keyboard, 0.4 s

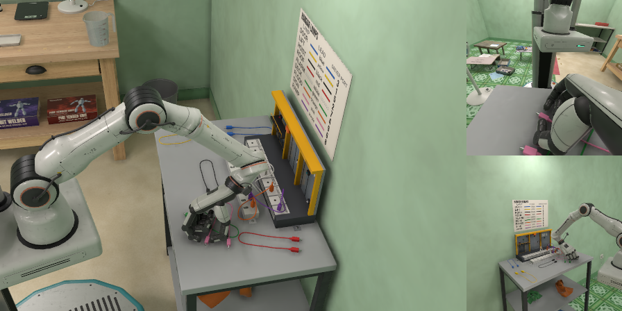R -36 1235 1010, -2 87 -49, -100 0 4, 10, tips 25 44 154, 25 89 156, 9 61 105, -14 57 94, -31 56 84. Base. Camera 2033, 3 65 76, 100 -4 0

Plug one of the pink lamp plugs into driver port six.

> d3 w3 e11 x9 thumb 1 6 0 index 1 -9 0
